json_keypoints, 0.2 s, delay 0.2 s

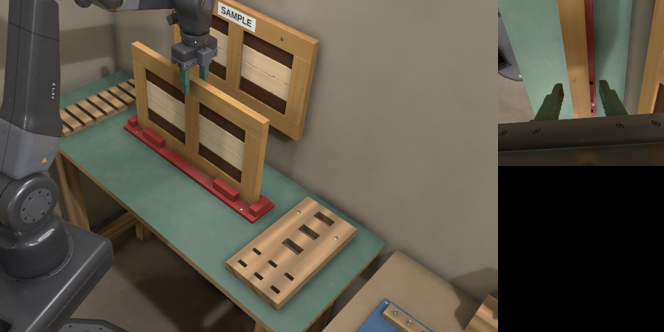R 545 -134 273, 0 0 -100, 95 -32 0, 50. Base. Camera -413 -644 973, 70 25 -66, 40 -91 8
{"arm": {"points": [544.8, -133.7, 393.1, 511.7, -122.4, 273.1, 577.7, -145.1, 273.0]}, "base": [0.0, 0.0, 0.000]}

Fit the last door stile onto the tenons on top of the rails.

{"arm": {"points": [544.3, -133.8, 411.1, 511.5, -122.4, 291.1, 577.5, -145.2, 291.2]}, "base": [-0.2, -0.1, 0.000]}
